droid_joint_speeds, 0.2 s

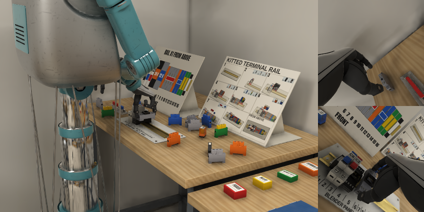R joints 28 -1 -87 75 -10 -75 89, 326 66 875, -1 -1 -100, 100 0 -1, 43, tips 15 8 125, 16 87 126, 6 45 63. L joints -14 20 -2 106 -18 -96 99, 266 423 913, 0 0 -100, 6 -100 0, 35, tips 15 -13 125, 15 -81 126, 6 -43 74. Torso joints 519. Base. Camera -498 -1468 1402, 48 83 -27, 87 -50 0

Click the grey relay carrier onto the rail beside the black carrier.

[-0.05, -0.09, -0.01, -0.29, -0.06, 0.19, 0.06, 0.70, 0.000, 0.000, 0.000, 0.000, 0.000, 0.000, 0.000, 0.000, 0.000, 0.00, 0.00, 0.00, 0.00, 0.00, 0.00, 0.00, 0.64, 0.000, 0.000, 0.000, 0.000, 0.000, 0.000, 0.000, 0.000, 0.000, 0.000, 0.000, 0.000, 0.00]
